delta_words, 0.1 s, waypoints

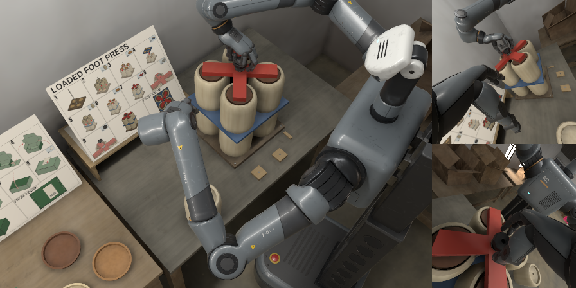R 82 1021 966, 0 100 0, 87 0 -50, 54, tips 17 11 124, 27 82 125, 6 82 125, -13 40 66. L -86 996 688, 5 98 17, -29 17 -94, 96, tips 17 13 122, 29 -106 123, 6 -107 124, -13 -40 66. Base. Camera 1399, 0 84 53, 100 0 0

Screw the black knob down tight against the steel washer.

R down 1 tipaway 0 close 9t500505500i500495500m500495500r500500500 L away 1 ccw 1t500500500i500500500m500500500r500499499 B500500500
